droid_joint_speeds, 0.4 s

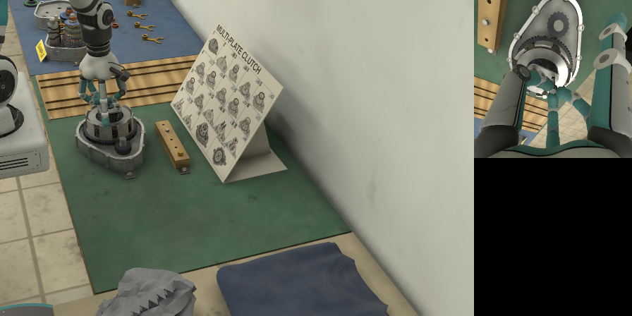R joints -39 14 134 -1 31 -113, 351 236 949, 2 0 -100, -89 46 -1, 8, tips 0 -12 133, 101 -33 139, 8 10 133, -7 10 132, -94 -31 143. Torso joints 724. Base. Camera 62 -1268 1859, 34 74 -58, 92 -38 6

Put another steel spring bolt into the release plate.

[-0.02, 0.11, 0.01, -0.07, -0.12, 0.08, 1.00, 0.000, 0.000, 0.000, 0.000, 0.000, 0.000, 0.000, 0.000, 0.000, 0.000, 0.000, 0.000, 0.000, 0.000, 0.000, 0.000, 0.000, 0.000, 0.000]
